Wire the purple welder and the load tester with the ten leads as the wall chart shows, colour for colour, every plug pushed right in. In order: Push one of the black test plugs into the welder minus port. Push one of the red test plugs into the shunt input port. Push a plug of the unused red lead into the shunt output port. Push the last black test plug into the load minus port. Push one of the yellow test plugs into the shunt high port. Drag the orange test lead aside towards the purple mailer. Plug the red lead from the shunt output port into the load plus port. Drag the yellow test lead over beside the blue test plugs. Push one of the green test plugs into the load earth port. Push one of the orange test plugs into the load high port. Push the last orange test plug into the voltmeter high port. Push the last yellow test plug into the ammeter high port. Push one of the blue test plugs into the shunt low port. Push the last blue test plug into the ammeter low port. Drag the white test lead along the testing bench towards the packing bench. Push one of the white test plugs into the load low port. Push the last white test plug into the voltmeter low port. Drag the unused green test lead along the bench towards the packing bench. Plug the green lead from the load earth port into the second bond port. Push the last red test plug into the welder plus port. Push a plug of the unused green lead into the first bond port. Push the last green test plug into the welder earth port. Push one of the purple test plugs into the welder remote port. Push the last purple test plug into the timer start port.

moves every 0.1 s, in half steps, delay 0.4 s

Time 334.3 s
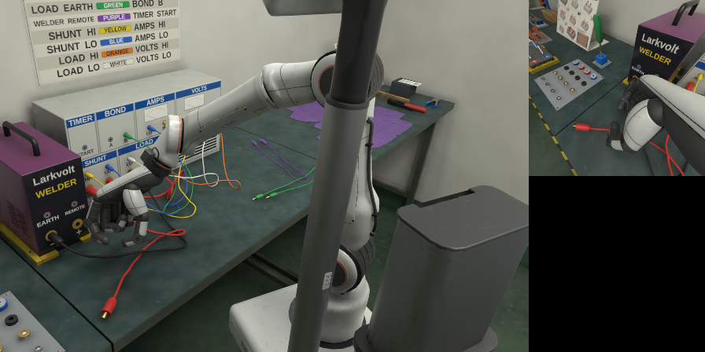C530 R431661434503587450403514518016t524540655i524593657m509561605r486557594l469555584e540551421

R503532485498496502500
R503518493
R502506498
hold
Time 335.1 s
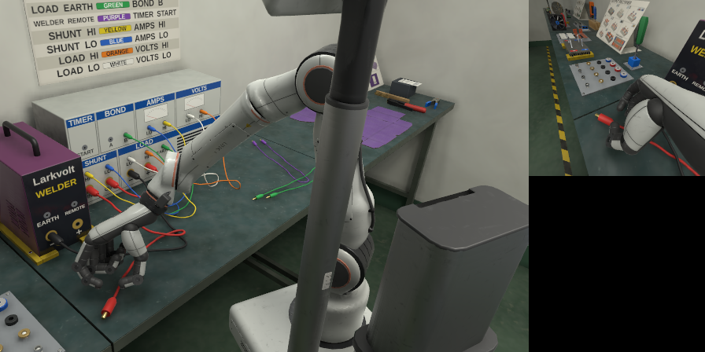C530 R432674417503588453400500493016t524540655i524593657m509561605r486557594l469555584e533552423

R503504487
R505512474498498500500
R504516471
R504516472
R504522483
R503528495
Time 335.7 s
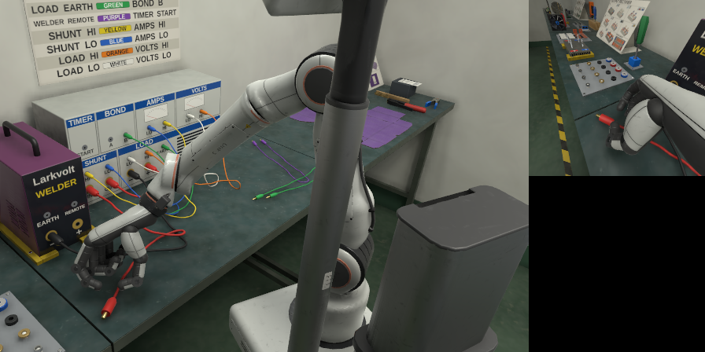C530 R432675416503588453400500493016t524540655i524593657m509561605r486557594l469555584e533552423

R502526500
R502516502
R502508502
hold
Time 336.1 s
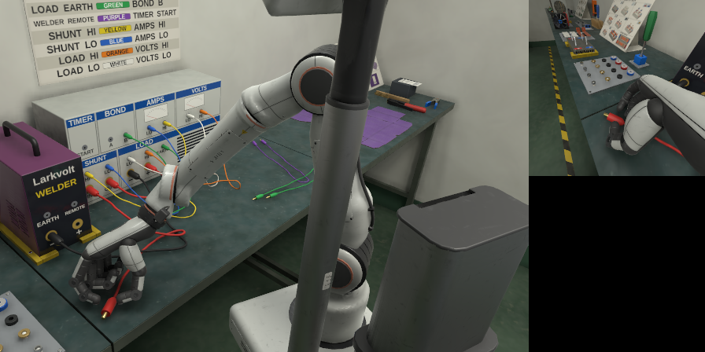C530 R432680411504588452400500492016t524540655i524593657m509561605r486557594l469555584e531552423

hold
Rt500503500i500497500
Rt501505500i501495500
hold
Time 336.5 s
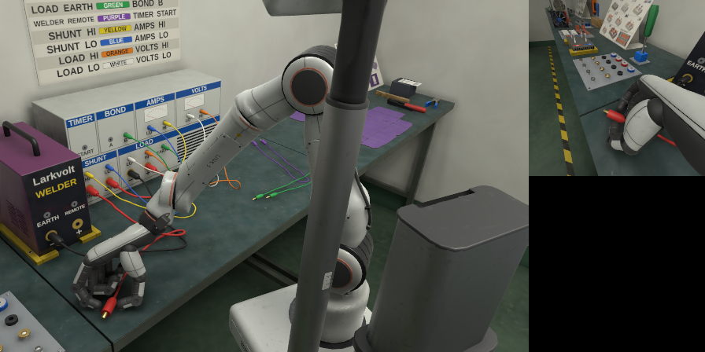C530 R432683411503588452400500493016t524540655i524593656m509561605r486557594l469555584e528553424

Rt500503500i500495500
Ri500495500
R502498500t500502500i501495500
Rt500502500i501495500
Rt500499500i501495500
Rt501508497i501492496m500500498r500500498l501500499
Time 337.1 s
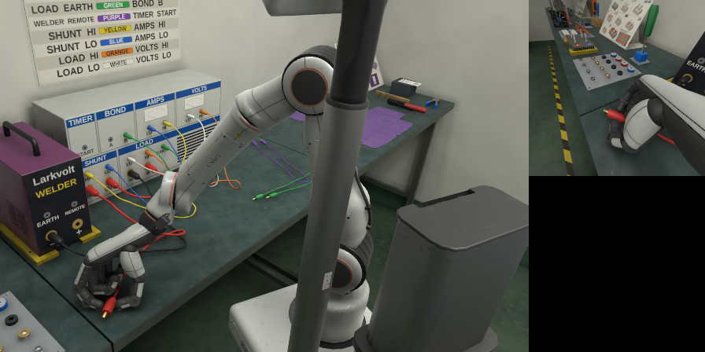C530 R432683411503588452400500493009t525545655i525589657m509561605r486557594l469555584e528553424

Rt502517491i503484490m500500496r500500496l501501496
Rt503526487i504478486m500500495r500500496
Rt503524488i504479487m500500495r500500496l501501496
Rt504524489i504478487m500500495r500500496l501501497
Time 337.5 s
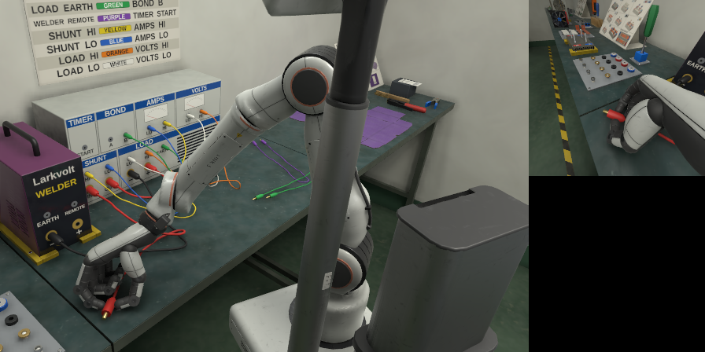C530 R432683411503588452400500493006t524546655i526584657m509561605r486557594l469555584e528553424

Rm500500496r500501496l501501497
Rm500500496r500501496l500501497
R502496500m500500496r500501496l500501497
R502478502500502498500m500500496r500501496l500501497
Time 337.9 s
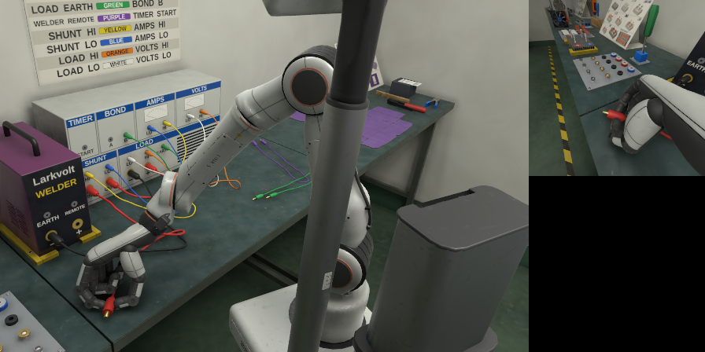C530 R432683411503588452400500493002t523548653i527582656m509561600r486557589l470556580e528553424

R503458503499506494500m500500496r500501496l500501497
R504456509497514488500
R505466515498522482500m500502498r500502498l500501498
R503476522497530478500
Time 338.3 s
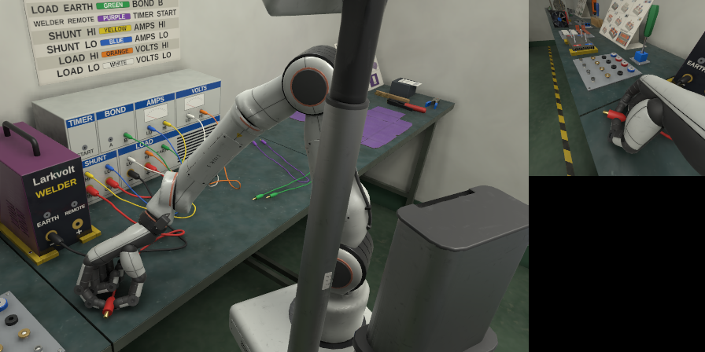C530 R432683411503588452400500493002t523548653i526582656m509562595r486558585l470558576e528553424

R500482527497534478500
R498484531500538480500m500501499r499502499
R497484533501540484500
R493482536501540487500
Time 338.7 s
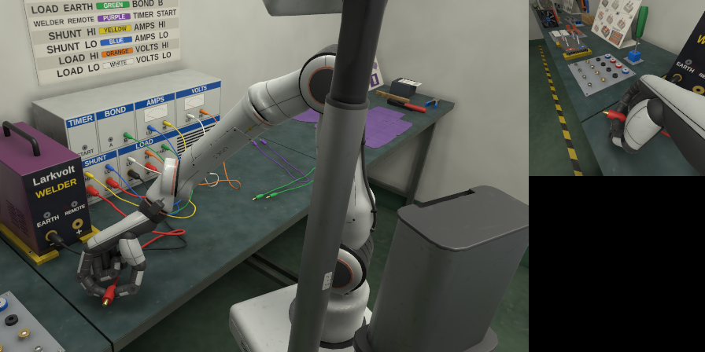C530 R433675413506587450400508503002t523548653i526582656m509562590r486559581l469559573e535551421

R492480537502540489500
R492476537500540492500
R493474536501540494500
R495472536501538496500
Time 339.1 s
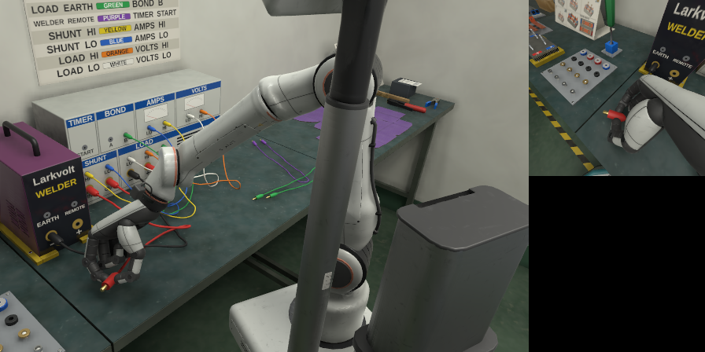C530 R433672419504585447408523530003t523548653i526582656m509564589r486561580l469560572e541551419

R497470533501538496500
R500472531501538494500
R502476526499538494500
R503482522498540492500
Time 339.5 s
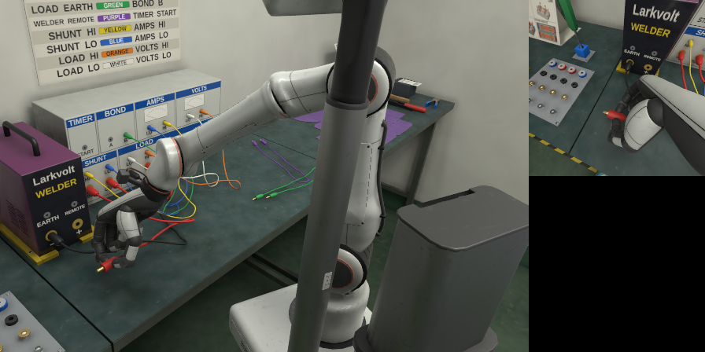C530 R430667427493584447423529557003t523548653i526582656m509564589r486561580l469560572e546550417

R502490518496542489500
R499496515495544487500
R495502513495546487500
R490508512496548489500
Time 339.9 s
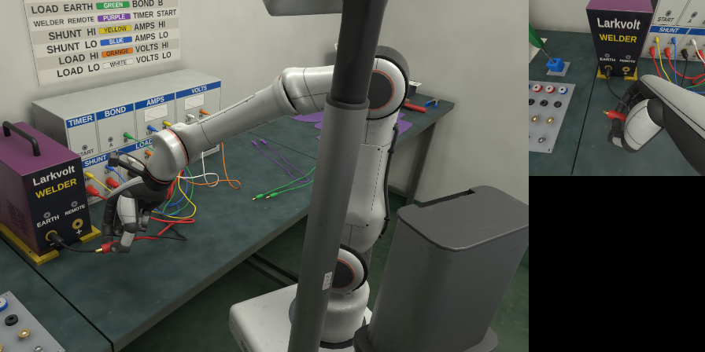C530 R429661434481584450444532576003t523548653i526582656m509564589r486561580l469560572e551550415

R488510513497550488500
R487512515500554490500
R483512516503554493500
R481512518505556497500
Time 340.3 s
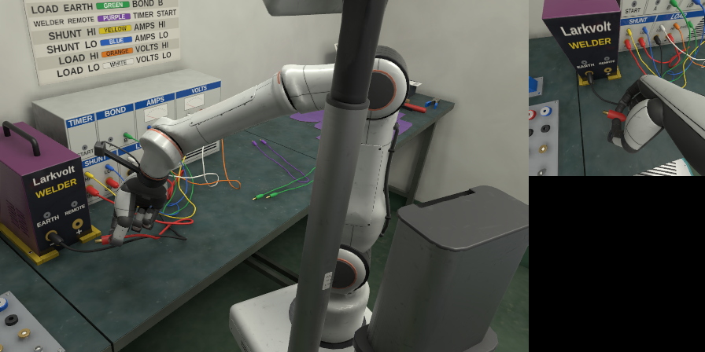C530 R428660438472585455475539589003t523548653i526582656m509564589r486561580l469560572e549550416

R479512519508554498500
R478514519511554502500t506524489
R476516520513552505500
R478520519514544507500
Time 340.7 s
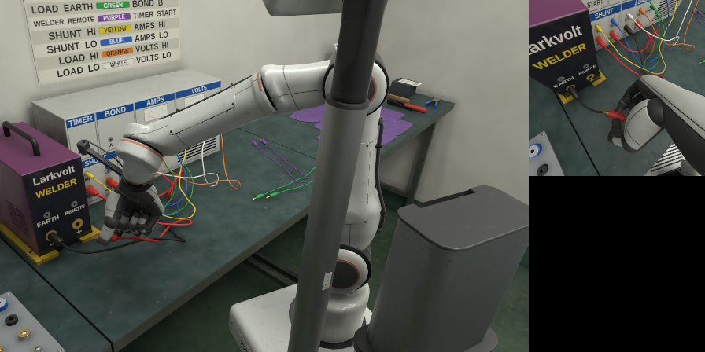C530 R424663442461586468514540591003t523548653i526582656m509564589r486561580l469560572e541551417

R478528519512534508500
R481530516508520507500
R486526513503508503500
R493516508500502502500
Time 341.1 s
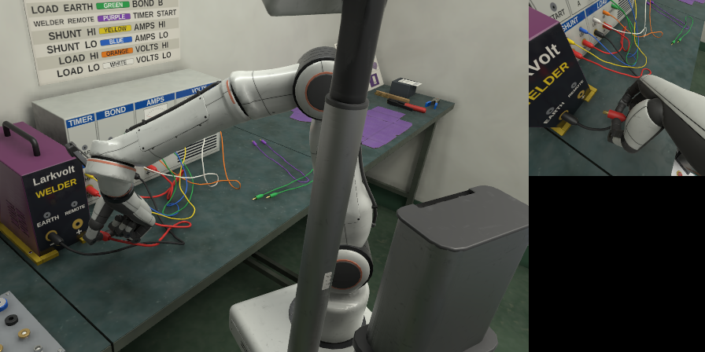C530 R418665448452587492548534581003t524548653i526582656m509564589r486561580l469560572e528553417

hold
hold
hold
hold
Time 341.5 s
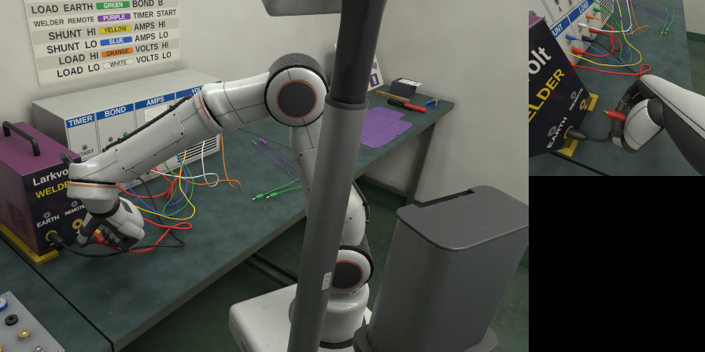C530 R413672452448585507560531574003t524548653i526582656m509564589r486561580l469560572e518556417

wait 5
R488498513
R475498526
R470500531
R473498526
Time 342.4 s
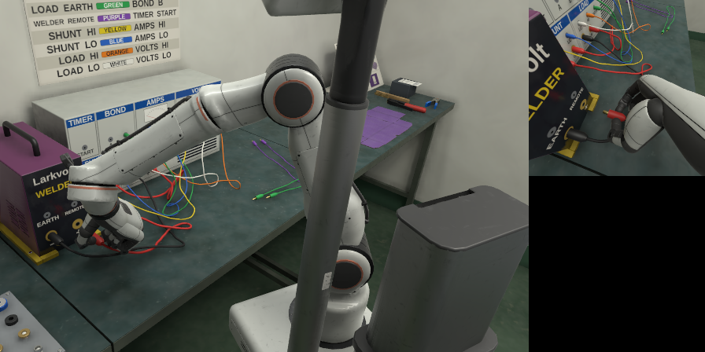C530 R413672452448585507560531574003t524548653i526582656m509564589r486561580l469560572e518556417

R480498521
R488498513
R495498505
hold
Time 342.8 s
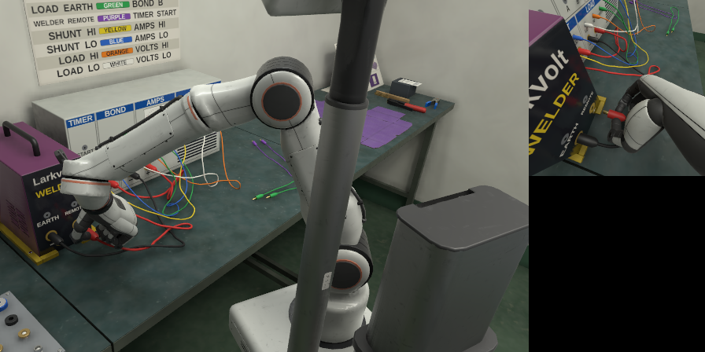C530 R407673457448585506560531574003t524548653i526582656m509564589r486561580l469560572e514558418

hold
R500496502
R497494503
R493494506
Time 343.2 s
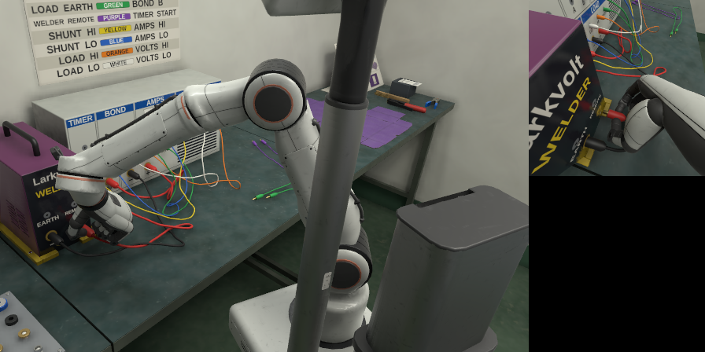C530 R405672460448585507560531574003t524548653i526582656m509564589r486561580l469560572e511559419

R493496506
R493498506
R495498505
R495498507
R497498505
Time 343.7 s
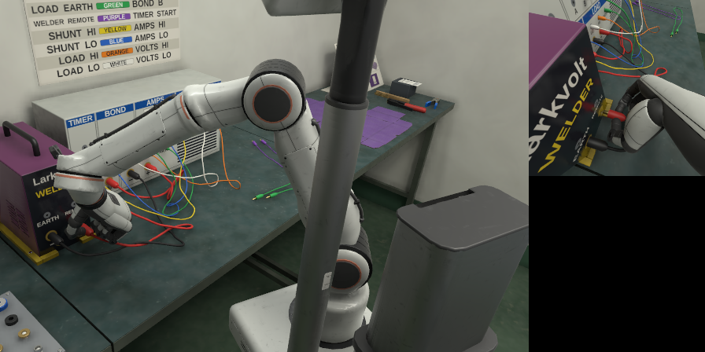C530 R404672460448585507560531574003t524548653i526582656m509564589r486561580l469560572e510560419

hold
hold
R498496502
R495496505
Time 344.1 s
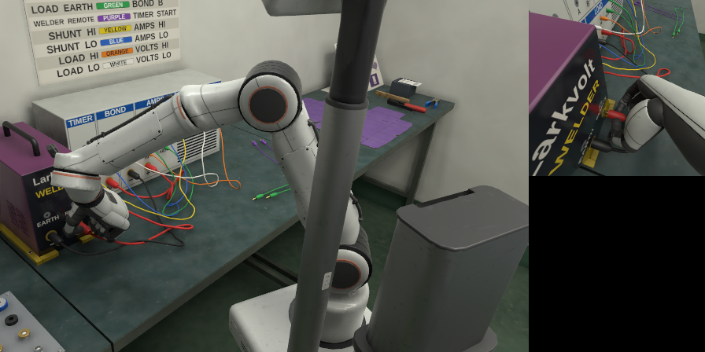C530 R402672462448585507560531574003t524548653i526582656m509564589r486561580l469560572e509560420

R493496506
R491496506500502500500
R490498508500504500500t508524489i505478488
R491498508500506498500
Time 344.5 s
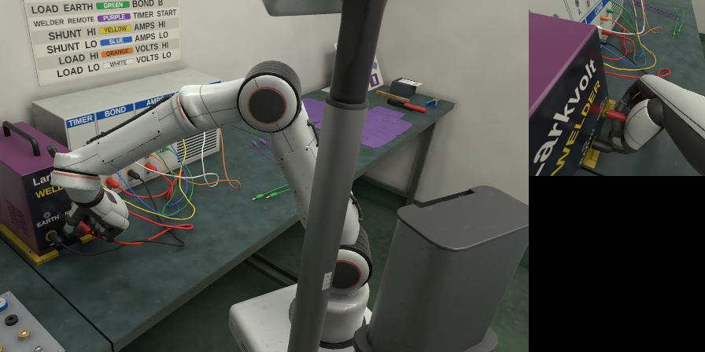C530 R402672462448585507560531573003t523549653i526582656m509564589r486561580l469560572e509560420

R490496508500508498500t505524489i505477487
R488498509498510498500
R486498511498510498500
R484496512498510498500
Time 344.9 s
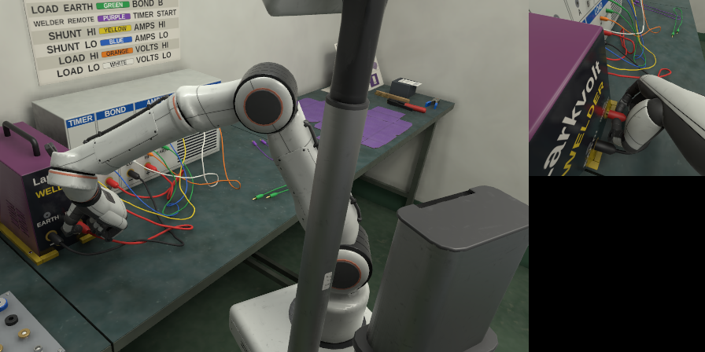C530 R401672463449585508562531572003t523549653i526582656m509564589r486561580l469560572e507561420

R482496512498510498500
R481498514497510497500
R484500512497508497500
hold
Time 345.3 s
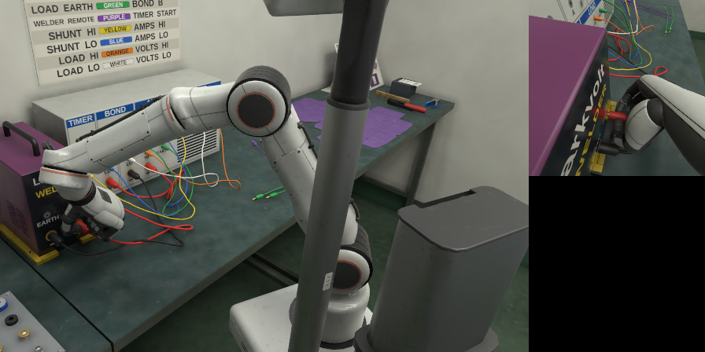C530 R400672463451586511568531566002t520549653i526583656m509564589r485561580l469560572e504563421

hold
R492498510502488502500t509523490
R495498507503480505500t508517493i504482490m500499503r500499502l501499502
R497498505503478505500t506505499i501495497m500499508r500497508l502496504
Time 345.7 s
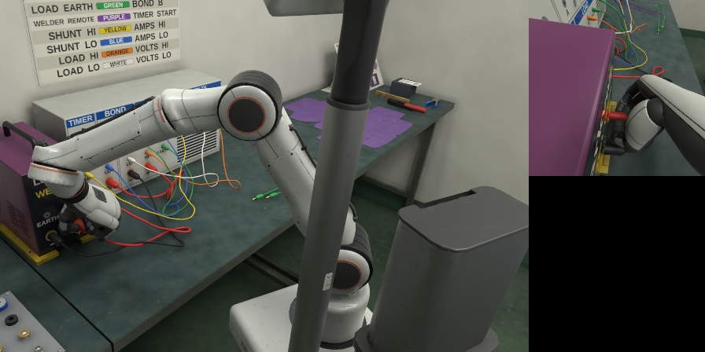C530 R399672464453587513574530560002t519550652i526583656m509564589r485561580l469560572e500566421

R499498504503480503500t505495501i499506500m500496512r500498508l501497510
R497496505502486502500t503494502i498508501m500499512r500498505l500498506
R498498502500492502500t503494501i498508501m500500504r500500503l500499504
R502500500500496500500i499504501m500500503r500500503l500500503
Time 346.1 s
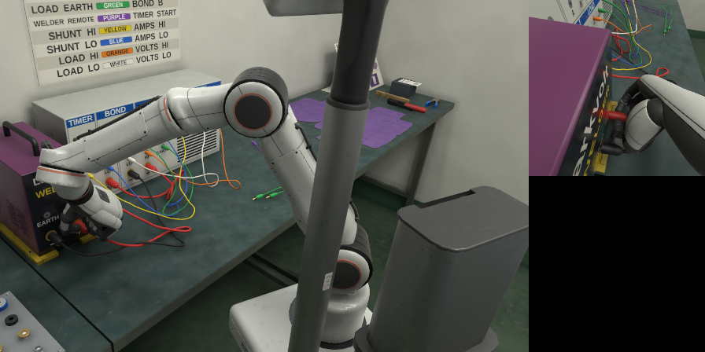C530 R399672464450586511567531567003t521549653i527583656m509563591r486561581l469559573e503564421

R508494498t500499500i499501500m500500503r500500503
R520476496i500499500r500500503l501500503
R535460490r500500502
R547458492497496497500r500499502
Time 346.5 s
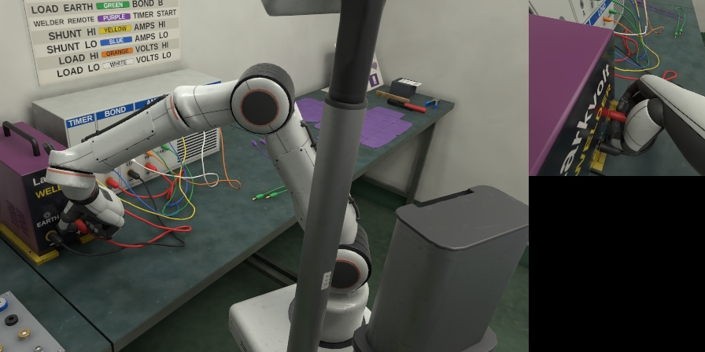C530 R399672464447585507561531573012t525543655i525591657m509562602r486558588l469555581e506562421

R555470498494490491500t499503500i500497500r500499502
R554478521491480486500t500504499i501496499m500500499r500499501l500500499
R552482540486474483500t500501500i500498500m500501500r500499501l501500500
R550482553484468481500t501503499i501496498m500501499r500500499l500500499
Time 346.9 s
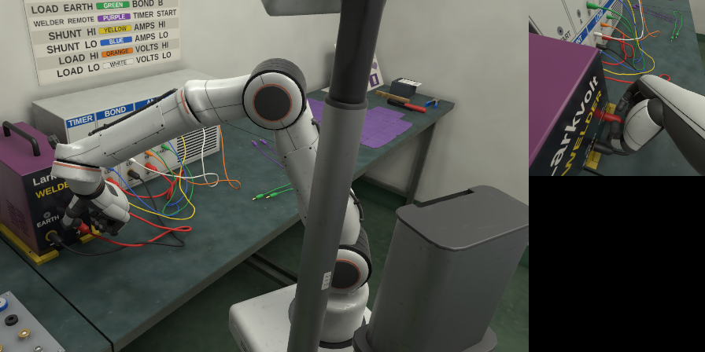C530 R404667463448585507560531574012t525542655i525591657m509561605r486558592l470555584e511559420

R549480557484466483500t501508497i501492496m500500496r500500496l501501497
R547478555485466487500t500499500i500499500m500500501r500500501l500500501
R549478555485464489500t499497501i499503502r500500502
R553476556486462493500t499495502l500500502
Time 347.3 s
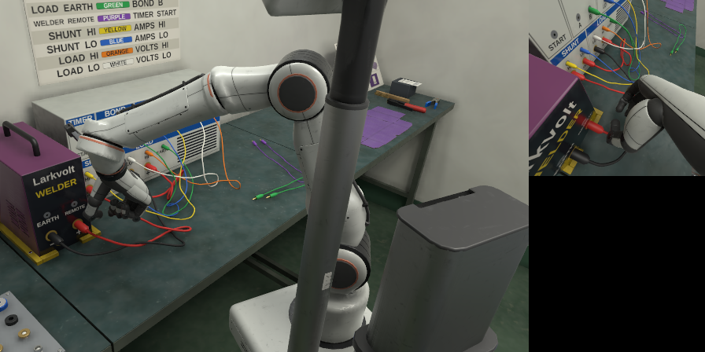C530 R415662467457590492551532580008t524545654i525588656m509562605r486557594l470555584e521555421

R555474556487462497500
R557474555488464501500
R561474556491464504500
R568476557493466508500
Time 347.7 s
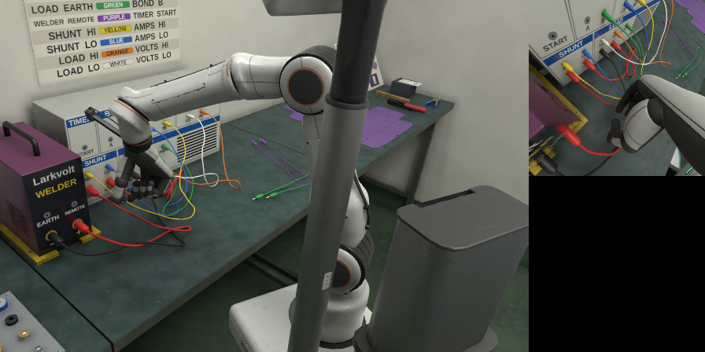C530 R426658478471591470531538587007t524546654i525587656m509562605r486557594l470555585e527554425

R574480558494468510500
R582484558492472512500
R588492555493476514500
R589502552494482518500
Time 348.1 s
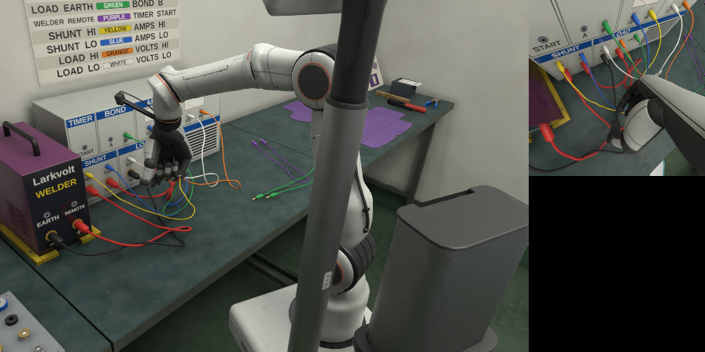C530 R439653489480587455506547588009t524545654i525588657m509562606r486557594l470556584e533553428

R593510552496486521500
R593516550501486522500
R593520550507484521500
R591522552514484517500
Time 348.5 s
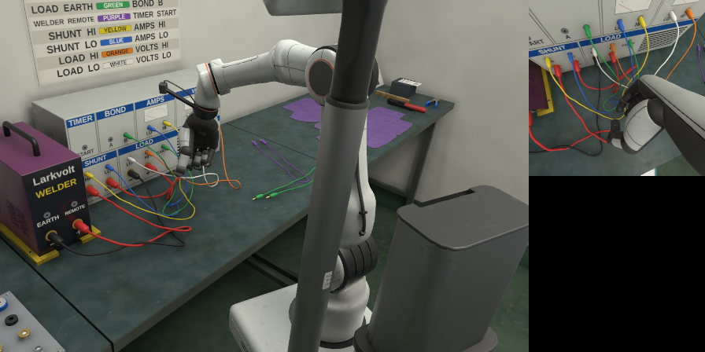C530 R457650501481582446484551584009t524545654i525588657m509562606r486557594l470556584e539552429

R589522552520484516500
R587522551525482513500
R589524552529482510500
R589524550532486507500
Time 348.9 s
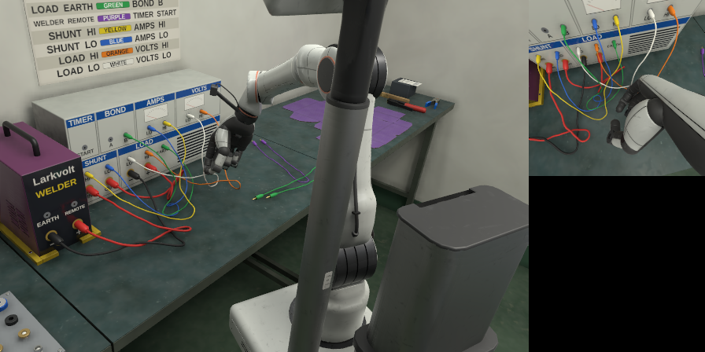C530 R476654513473579445466546582009t524545654i525588657m509562606r486557594l470556584e543552432

R590526548534488505500
R591530544533488501500
R584536539532490497500
R568540530526492496500
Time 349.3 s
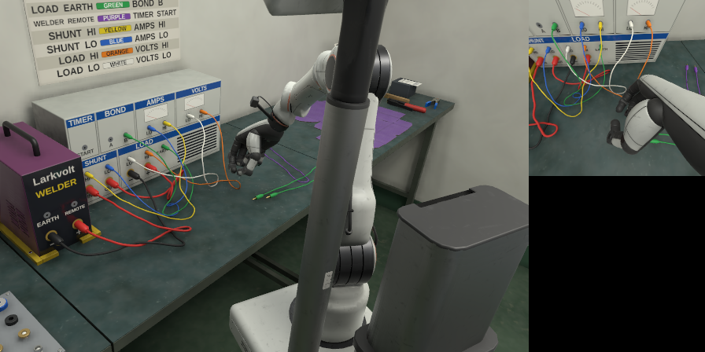C530 R494659525471585457451526583009t524545654i525588657m509562606r486557594l470556584e547552435

R551544518520494496500
R526542507511498496500
R506534499
R499518496502500498500
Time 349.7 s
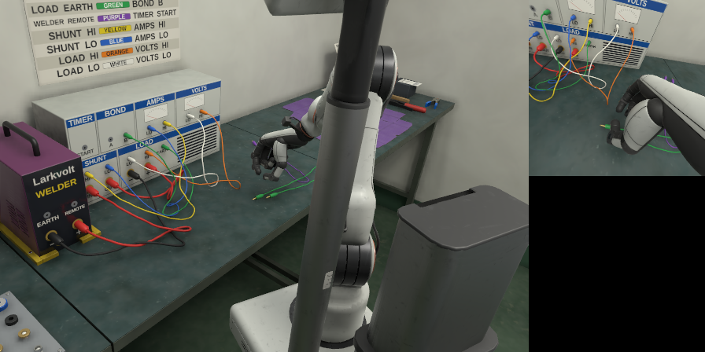C530 R513667536472593476444505583009t524545654i525588657m509562606r486557594l470556584e551553438

hold
R500498498
hold
hold
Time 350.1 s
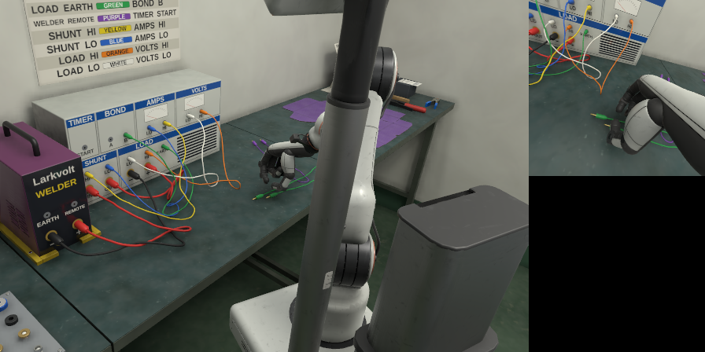C530 R518675538474595482443500582009t524545654i525588657m509562606r486557594l470556584e552554442

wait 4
R498500498
hold
hold
hold
R486510491
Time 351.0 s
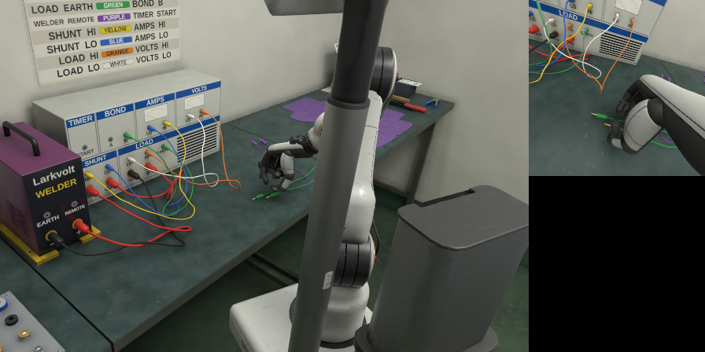C530 R518675538475595482443500582009t524545654i525588657m509562606r486557594l470556584e552554442

R471520482
R464524477
R467522480
R481522488
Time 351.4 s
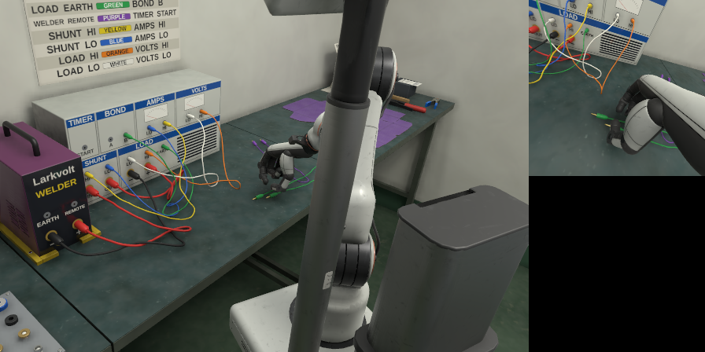C530 R517675538475595482443500582009t524545654i525588657m509562606r486557594l470556584e552554442

R495520495
R500516498500500502500
R500510500
R502504500
